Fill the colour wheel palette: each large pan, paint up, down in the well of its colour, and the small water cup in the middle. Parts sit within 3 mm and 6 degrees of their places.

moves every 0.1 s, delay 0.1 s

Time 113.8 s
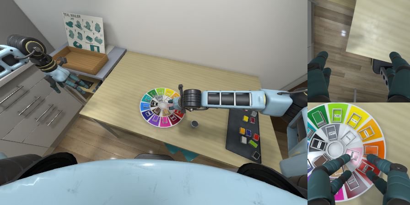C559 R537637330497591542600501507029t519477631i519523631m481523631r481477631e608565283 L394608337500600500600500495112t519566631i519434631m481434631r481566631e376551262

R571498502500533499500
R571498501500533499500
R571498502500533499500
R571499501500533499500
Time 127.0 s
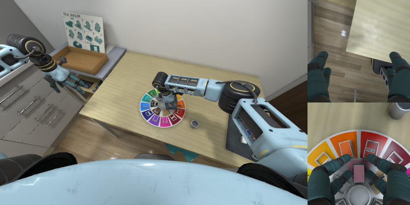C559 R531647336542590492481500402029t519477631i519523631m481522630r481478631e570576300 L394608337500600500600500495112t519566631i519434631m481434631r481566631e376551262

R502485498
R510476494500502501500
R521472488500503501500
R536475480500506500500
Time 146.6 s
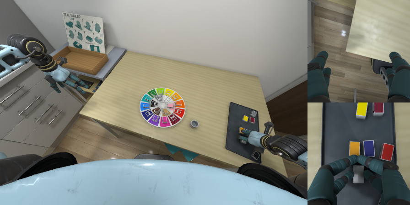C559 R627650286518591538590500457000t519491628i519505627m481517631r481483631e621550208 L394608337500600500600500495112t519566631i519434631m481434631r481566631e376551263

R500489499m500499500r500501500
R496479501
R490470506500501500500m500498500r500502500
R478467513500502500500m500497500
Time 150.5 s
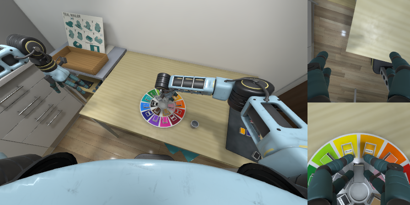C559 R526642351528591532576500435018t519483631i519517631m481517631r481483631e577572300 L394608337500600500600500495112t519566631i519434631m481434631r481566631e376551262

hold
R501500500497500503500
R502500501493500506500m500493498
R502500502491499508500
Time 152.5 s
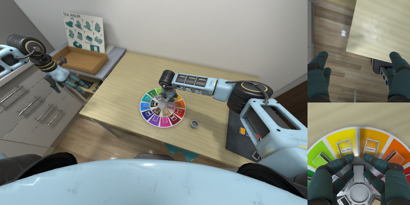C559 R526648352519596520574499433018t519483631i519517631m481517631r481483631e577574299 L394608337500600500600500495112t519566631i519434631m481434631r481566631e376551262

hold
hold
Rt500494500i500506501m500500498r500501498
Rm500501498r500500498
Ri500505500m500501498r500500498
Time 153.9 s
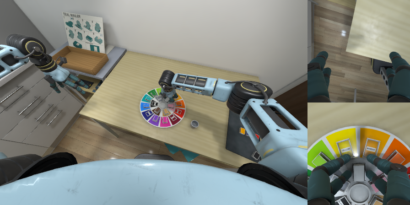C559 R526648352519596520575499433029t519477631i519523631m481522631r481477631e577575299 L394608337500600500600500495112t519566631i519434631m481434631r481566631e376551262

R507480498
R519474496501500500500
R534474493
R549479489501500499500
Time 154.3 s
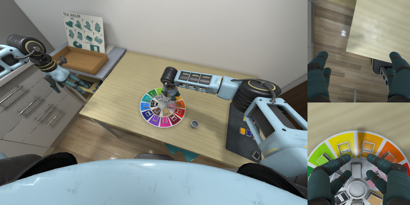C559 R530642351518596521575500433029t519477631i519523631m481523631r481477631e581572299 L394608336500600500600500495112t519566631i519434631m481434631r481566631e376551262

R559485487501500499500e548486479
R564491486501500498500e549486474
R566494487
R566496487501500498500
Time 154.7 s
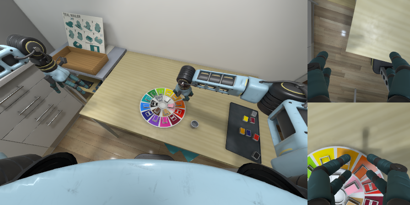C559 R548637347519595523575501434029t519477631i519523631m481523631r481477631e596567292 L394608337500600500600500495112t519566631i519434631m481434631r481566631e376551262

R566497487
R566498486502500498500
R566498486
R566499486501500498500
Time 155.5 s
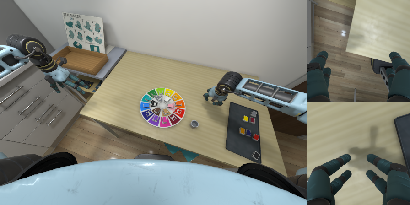C559 R593636339522594526575500434030t519477631i519523631m481523631r481477631e621562266 L394608337500600500600500495112t519566631i519434631m481434631r481566631e376551262

R565500487502500498500
R565500487
R565500487502500498500
R565500486
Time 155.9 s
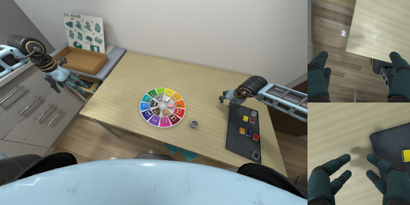C559 R615636335524593528575500434030t519477631i519523631m481523631r481477631e626559253 L394608337500600500600500495112t519566631i519434631m481434631r481566631e376551262

R565501486502500498500
R565502486502499498500
R565503486
R565504486502500498500
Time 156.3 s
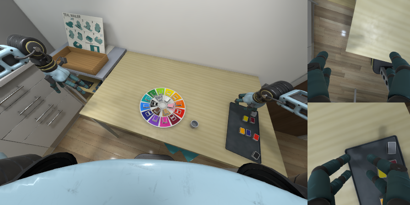C559 R637637330525592529576500435030t519477631i519523631m481523631r481477631e627557244 L394608337500600500600500495112t519566631i519434631m481434631r481566631e376551263

R561506487502500498500
R555510488502500498500
R543514491
R528517493501500498500
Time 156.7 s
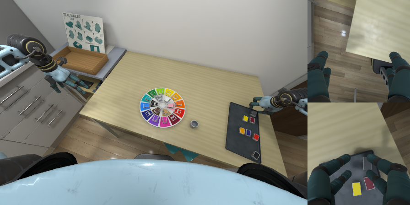C559 R658639327526591531576500435030t519477631i519523631m481523631r481477631e627557241 L394608337500600500600500495112t519566631i519434631m481434631r481566631e376551263

R513515497
R505509498
hold
hold
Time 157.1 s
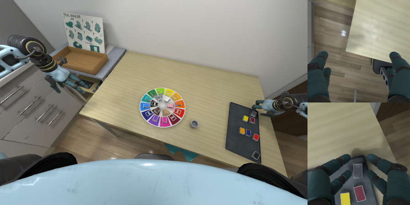C559 R663644325527591532576500435030t519477631i519523631m481523631r481477631e627558243 L394608337500600500600500495112t519566631i519434631m481434631r481566631e375551262

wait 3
R498499499
R497499500
hold
hold
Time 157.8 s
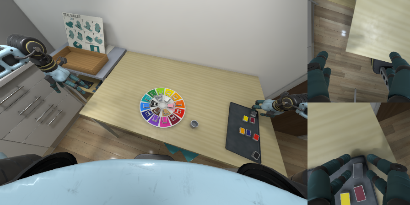C559 R663644325528591532576500435030t519477631i519523631m481523631r481477631e627559243 L394608337500600500600500495112t519566631i519434631m481434631r481566631e376551263

hold
hold
R500505500
R500509500
R500512500501499500500
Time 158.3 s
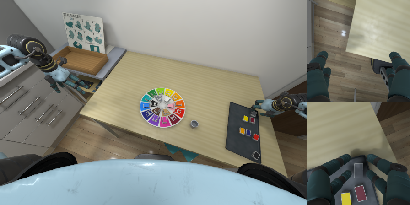C559 R663644326528591532576500435030t519477631i519523631m481523631r481477631e627559243 L394608337500600500600500495112t519566631i519434631m481434631r481566631e376551263

R500510499
R500507499
R500504499500500500500
R499502500
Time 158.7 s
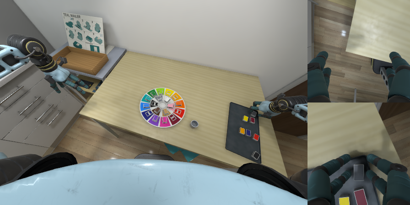C559 R663648326527591533577500436030t519477631i519523631m481523631r481477631e627560245 L394608337500600500600500495112t519566631i519434631m481434631r481566631e375551263

R498501501
R497499502
R496498503
R494498504
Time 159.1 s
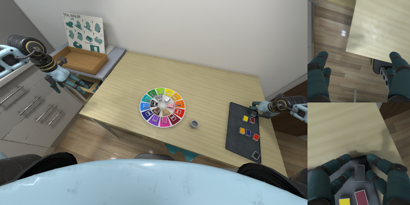C559 R663649326527591532576500436030t519477631i519523631m481523631r481477631e627560245 L394608337500600500600500495112t519566631i519434631m481434631r481566631e376551263

R494498504
R498499501
R502499497
hold
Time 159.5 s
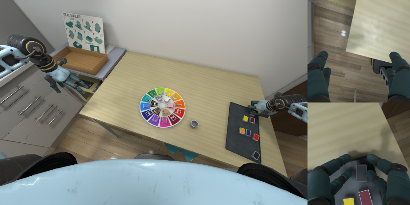C559 R661648328527591532576500436030t519477631i519523631m481523631r481477631e627560246 L394608337500600500600500495112t519566631i519434631m481434631r481566631e376551263

hold
hold
R500499499
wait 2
R501501499
R501503499500501500500
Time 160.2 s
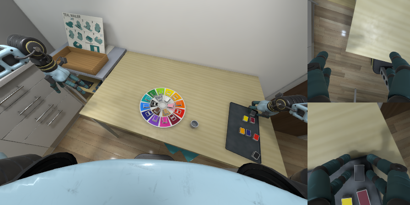C559 R662648327527591532576500435030t519477631i519523631m481523631r481477631e627560246 L394608337500600500600500495112t519566631i519434631m481434631r481566631e376551263

R501504499
R500503499
hold
hold
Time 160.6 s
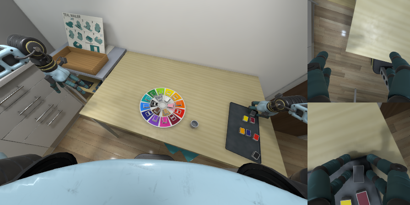C559 R662649327527591532576500435030t519477631i519523631m481523631r481477631e627561246 L394608337500600500600500495112t519566631i519434631m481434631r481566631e376551263

hold
Rt500505500i500495500m500495500r500505500
hold
Rt500505500m500495500r500505500
Rt500503499i500495499m500494499r500505499
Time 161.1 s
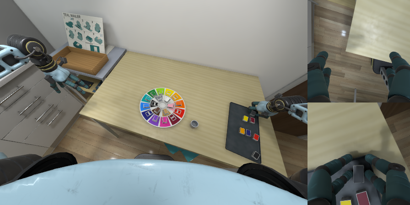C559 R662650327527591532576500435022t519481631i519519631m481519631r481481631e627561246 L394608337500600500600500495112t519566631i519434631m481434631r481566631e376551263

Rt500509497i500487495m500486495r500514495
Rt500500501i500499500m500499500r500501500
R500498499t500498501
R500492499m500499500
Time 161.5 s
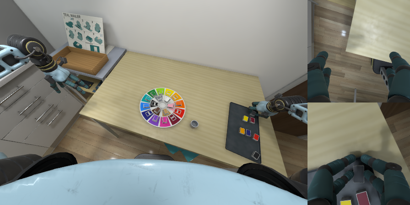C559 R662650327527591532576500435011t519486631i519513629m481518631r481482631e627561246 L394608337500600500600500495112t519566631i519434631m481434631r481566631e376551263

R498484499r500502500
R490473501500498500500
R479467503500496500500
R462469506500493500500m500497499
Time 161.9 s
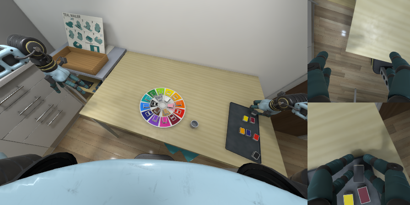C559 R660644327527591532577500436017t519483631i519516631m481518632r481482632e627559244 L394608337500600500600500495112t519566631i519434631m481434631r481566631e375551262

R448476509500490500500r500503499
R438484511500488500500
R434489512500487501500m500497499
R432493512500487501500r500503499
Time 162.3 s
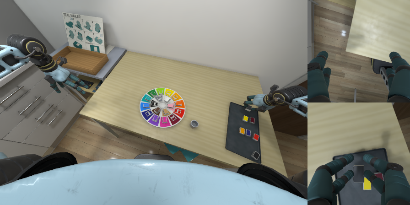C559 R643636330524590535583500445017t519483631i519516631m481518631r481482631e628557240 L394608337500600500600500495112t519566631i519434631m481434631r481566631e376551263

R432495512500487501500
R432497512500487501500m500496499r500504499
R432497512500487501500
R432498512500487500500
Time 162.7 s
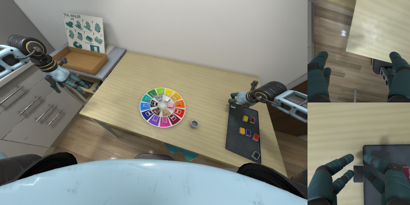C559 R620634335518591538591500458017t519483631i519516631m481518631r481482631e627558243 L394608337500600500600500495112t519566631i519434631m481434631r481566631e376551263

R433498512500487500500
R433498512500487500500e493507531
R433498512500487501500
R433498511500487501500
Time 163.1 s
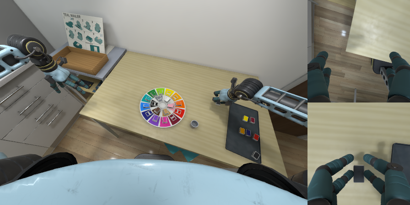C559 R597634339512591540596500472017t519483631i519516631m481518631r481482631e626561251 L394608337500600500600500495112t519566631i519434631m481434631r481566631e376551263

R432499511500487501500m500495498r500505498
R433500511500487500500
R433500511501487500500
R433500511501487500500m500495499
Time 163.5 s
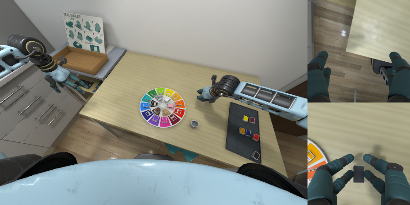C559 R574634343506591542599500487017t519483631i519516631m481518631r481482631e621564264 L394608337500600500600500495112t519566631i519434631m481434631r481566631e376551262

R433500511500487501500e473509540
R433500511500487501500e470506540
R433500511500487501500e466507539
R433501511501487501500
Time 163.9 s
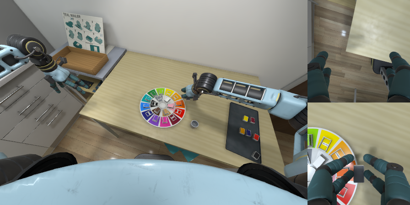C559 R551634348499591542600500502017t519483631i519516631m481518631r481482631e612567277 L394608337500600500600500495112t519566631i519434631m481434631r481566631e376551262

R433502511501487501500
R434503511501487500500
R435505510500487500500m500494498r500505498
R440508509500487500500
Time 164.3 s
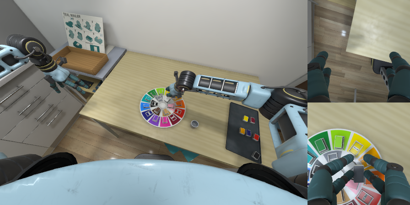C559 R528635352493591542598500517017t519483631i519516631m481518631r481482631e599570290 L394608337500600500600500495112t519566631i519434631m481434631r481566631e376551262

R448512508500488501500r500506499
R464515506501490501500
R479516503501493501500
R492512500
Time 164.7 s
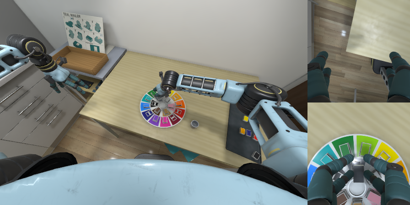C559 R511639354488591540595500530017t519483631i519516631m481517631r481482631e585574297 L394608337500600500600500495112t519566631i519434631m481434631r481566631e376551262

R498507499
Rm500494498
hold
hold
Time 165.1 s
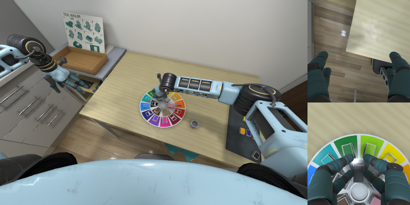C559 R509642355486591540595500532017t519483631i519516631m481517631r481482632e583575297 L394608337500600500600500495112t519566631i519434631m481434631r481566631e376551262

hold
Rr500507497
R502499499m500493498
R503499499
hold
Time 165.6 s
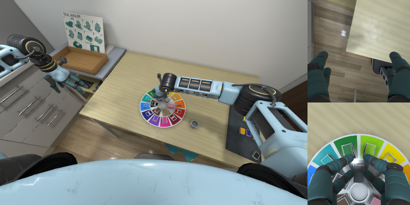C559 R509642355486591540595500532017t519483631i519516631m481517631r481483631e583575297 L394608337500600500600500495112t519566631i519434631m481434631r481566631e376551262

hold
Rr500507498
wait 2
R500505498
R500510498
R500514498
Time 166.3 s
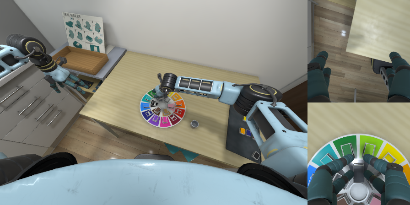C559 R510642355486591540595500532017t519483631i519516631m481517631r481483631e583575297 L394608337500600500600500495112t519566631i519434631m481434631r481566631e376551262

R500513498
R501510498
R501506499
hold
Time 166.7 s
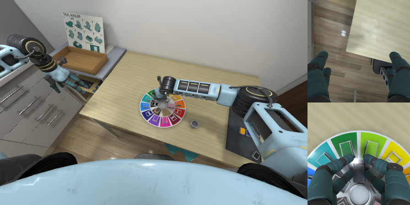C559 R509647354486591540595500532017t519483631i519516631m481517631r481483631e582577296 L394608337500600500600500495112t519566631i519434631m481434631r481566631e376551262

R501501499m500492498
Rr500508498
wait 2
Rt500494500i500507500m500499498r500501498
Rm500500498r500500498
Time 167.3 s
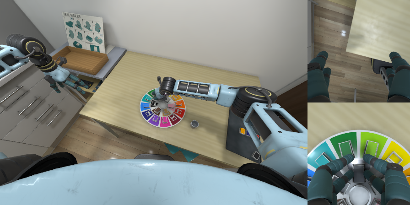C559 R510647354486591540595500532017t519483631i519517631m481517631r481483631e582578296 L394608337500600500600500495112t519566631i519434631m481434631r481566631e376551262

Rm500501498r500499498
Rm500501499r500499499
Rm500502500r500498500
Rm500503501r500497501
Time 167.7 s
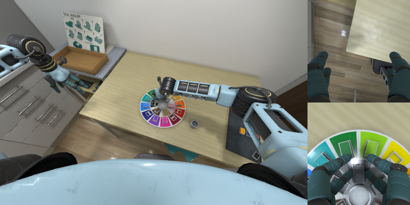C559 R510648354486591540595500532029t519477631i519523631m481519630r481481629e582578296 L394608337500600500600500495112t519566631i519434631m481434631r481566631e376551262

Rm500503501r500497501
Rm500503501r500497501
R501496499r500498501
R501488499
R508480497500501500500
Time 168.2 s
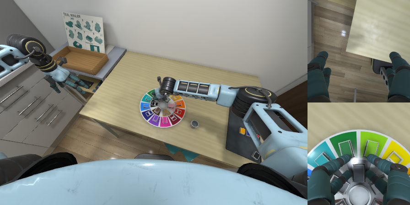C559 R510647354486591540595500532030t519477631i519523631m481522631r481478631e582578296 L394608337500600500600500495112t519566631i519434631m481434631r481566631e376551262

R520474494500503500500
R536475489500506500500
R550481484500509500500
R559487480500512500500
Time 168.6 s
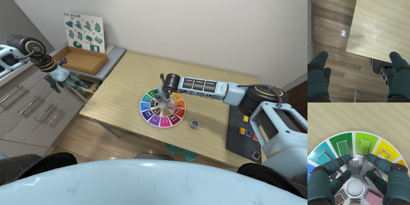C559 R515640353487590541596500530030t519477631i519523631m481523631r481477631e588574295 L394608337500600500600500495112t519566631i519434631m481434631r481566631e376551262

R563491477500514500500
R564494475499515500500e545488467
R564496473499515500500
R564497471499515500500
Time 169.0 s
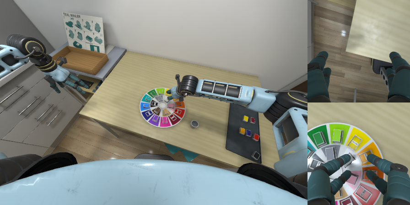C559 R535636346493590543599500515030t519477631i519523631m481523631r481477631e604571285 L394608337500600500600500495112t519566631i519434631m481434631r481566631e376551262

R563499468499516500500
R562499467500516500500
R561499466500516499500
R560500464499515499500
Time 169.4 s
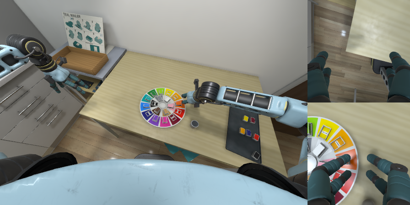C559 R556635336500590543600501497030t519477631i519523631m481523631r481477631e617567270 L394608337500600500600500495112t519566631i519434631m481434631r481566631e376551262

R559500462499515499500
R559500461499515500500
R558501460499516500500
R557501459499516500500
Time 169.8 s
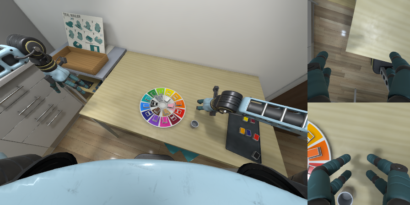C559 R576635324508590542598501480030t519477631i519523631m481523631r481477631e626562252 L394608337500600500600500495112t519566631i519434631m481434631r481566631e376551262

R555501457499516500500
R553501456500515499500
R552501454500515499500
R551501454500515499500e491476446
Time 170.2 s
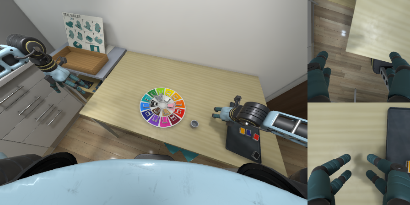C559 R595635310515591539593501462030t519477631i519523631m481523631r481477631e628554232 L394608337500600500600500495112t519566631i519434631m481434631r481566631e376551263

R550501452499515500500e486478448
R548502451499515500500
R547503450499515500500
R545504449500516500500
